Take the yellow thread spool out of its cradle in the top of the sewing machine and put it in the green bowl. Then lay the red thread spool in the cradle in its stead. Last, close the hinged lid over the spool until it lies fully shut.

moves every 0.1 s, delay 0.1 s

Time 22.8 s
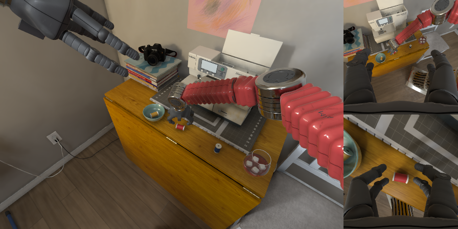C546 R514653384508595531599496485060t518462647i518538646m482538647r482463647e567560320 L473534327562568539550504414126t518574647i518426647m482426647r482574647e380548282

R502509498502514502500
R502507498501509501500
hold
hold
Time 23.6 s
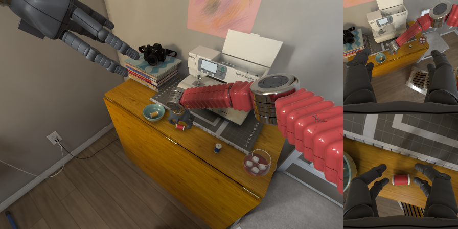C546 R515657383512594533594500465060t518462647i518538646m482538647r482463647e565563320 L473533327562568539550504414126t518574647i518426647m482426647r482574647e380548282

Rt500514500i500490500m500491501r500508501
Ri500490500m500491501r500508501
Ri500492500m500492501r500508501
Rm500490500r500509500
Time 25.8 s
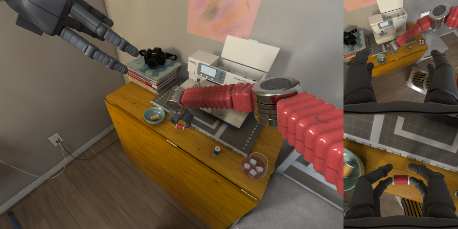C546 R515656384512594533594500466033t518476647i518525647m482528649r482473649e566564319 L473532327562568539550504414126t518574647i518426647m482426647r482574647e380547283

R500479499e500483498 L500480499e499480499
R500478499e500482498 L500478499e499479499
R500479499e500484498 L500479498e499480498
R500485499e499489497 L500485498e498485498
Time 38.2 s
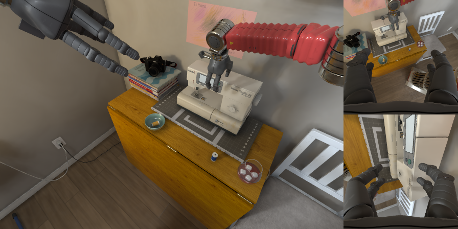C546 R554603398522593529557464574078t518453647i518547647m482547647r482453646e592534318 L473534328562568539550504414126t518574647i518426647m482426647r482574647e380548282

R475484467506500496500
R478488470505500496500
R481489474504500496500
R489494484
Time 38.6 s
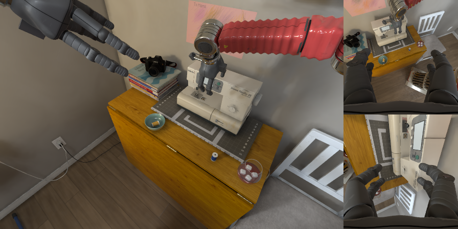C546 R544597386527589536555455570079t518452647i518548647m482548647r482453646e594529317 L473534328562568539550504414126t518574647i518426647m482426647r482574647e380548282

R495496493501500499500
hold
hold
hold
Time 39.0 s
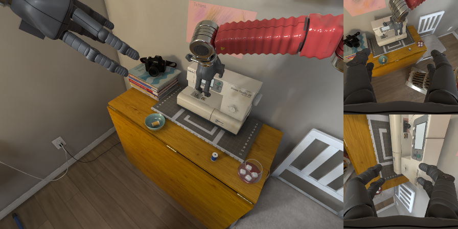C546 R542596383529588538554453570079t518452647i518548647m482548647r482453646e593527317 L473534328562568539550504414126t518574647i518426647m482426647r482574647e380548282

R500499499
hold
R500500499
hold
hold
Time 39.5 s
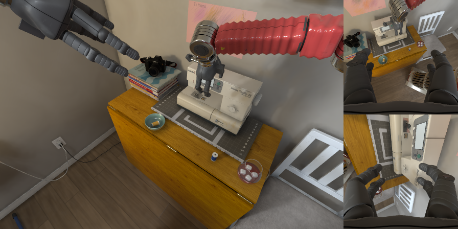C546 R542597383529588537554453570079t518452647i518548647m482548647r482453646e593528317 L473534328562568539550504414126t518574647i518426647m482426647r482574647e380548282

hold
hold
hold
hold
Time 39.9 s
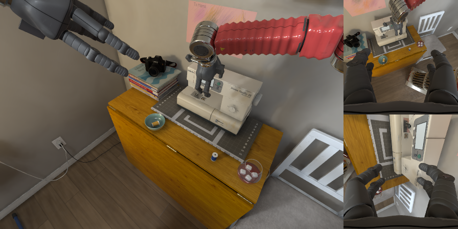C546 R542597383529588537554453570079t518452647i518548647m482548647r482453646e593528318 L473534328562568539550504414126t518574647i518426647m482426647r482574647e380548282

hold
hold
hold
hold
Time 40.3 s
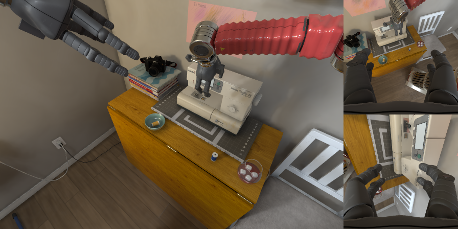C546 R542597383529588537554453570079t518452647i518548647m482548647r482453646e593528317 L473534328562568539550504414126t518574647i518426647m482426647r482574647e380548282

done
